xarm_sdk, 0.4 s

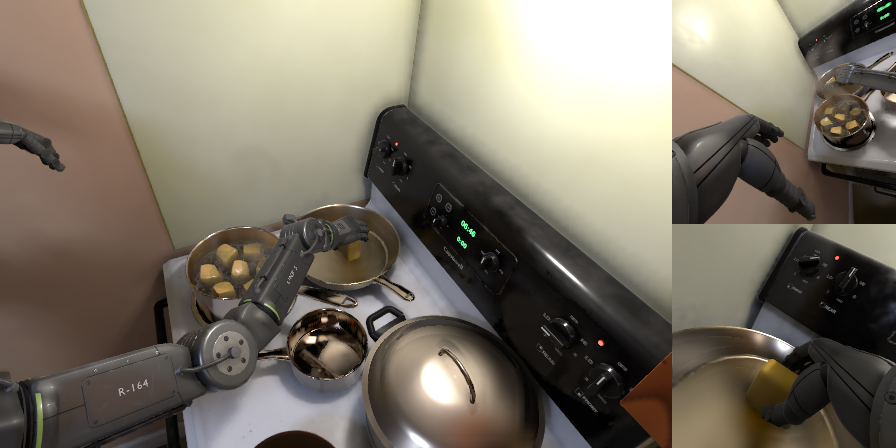R 763 -330 972, 40 5 -92, 81 -49 33, 49, tips 13 8 104, 18 70 106, 4 70 105, -10 71 102, -23 72 91. L 347 -23 1318, 0 0 -100, -100 0 0, 81, tips 13 10 103, 18 -89 104, 3 -89 105, -11 -90 102, -24 -88 86. Camera 116 -598 1646, 68 31 -67, 42 -91 0
right.set_servo_cartesian([763.3, -329.6, 971.6, 160.4, -13.7, 63.3])
right.set_gripper_position(522)
right.move_thumb(12.8, 8.1, 104.3)
right.move_index(17.5, 70.1, 105.7)
right.move_middle(3.5, 70.4, 105.2)
right.move_ring(-10.5, 70.5, 102.0)
right.move_little(-23.3, 72.3, 91.4)
left.set_servo_cartesian([347.0, -23.2, 1318.5, 179.9, 0.1, -90.0])
left.set_gripper_position(850)
left.move_thumb(12.7, 10.3, 103.3)
left.move_index(17.7, -89.0, 104.3)
left.move_middle(3.3, -89.5, 105.3)
left.move_ring(-10.5, -90.1, 102.1)
left.move_little(-23.7, -87.9, 85.8)

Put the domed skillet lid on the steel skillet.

right.set_servo_cartesian([746.2, -342.2, 1019.4, 159.9, -13.5, 62.9])
right.set_gripper_position(518)
right.move_thumb(13.0, 8.3, 104.3)
right.move_index(17.4, 69.9, 105.6)
right.move_middle(3.6, 70.1, 105.1)
right.move_ring(-10.4, 70.6, 101.9)
right.move_little(-23.2, 72.5, 91.4)
left.set_servo_cartesian([347.2, -23.2, 1318.4, 179.9, 0.1, -90.0])
